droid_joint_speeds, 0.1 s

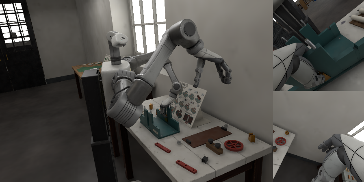R joints 160 130 -114 124 97 -97 26, 400 -542 537, -1 1 -100, 100 0 -1, 104, tips 9 -10 133, 25 112 135, 7 112 135, -11 112 131. L joints 87 53 -125 105 -48 52 49, 386 185 79, 1 -3 -100, 96 27 0, 15, tips 16 -34 134, 25 -66 136, 7 -63 135, -11 -67 131. Torso joints 782. Base. Camera 32 -1320 794, 9 95 -31, 99 -13 -11

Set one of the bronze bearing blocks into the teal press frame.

[-0.80, -0.22, 0.04, 0.28, -0.21, 0.82, 0.33, 0.15, 0.011, 0.034, -0.009, 0.000, -0.035, -0.008, 0.000, -0.035, 0.000, 0.000, -0.036, 0.000, -0.03, 0.01, 0.04, -0.01, -0.03, 0.02, 0.02, 0.85, 0.000, 0.000, 0.000, 0.000, -0.021, 0.000, 0.000, -0.011, -0.006, 0.000, -0.021, 0.001, 0.000, 0.000, 0.000, 0.00]
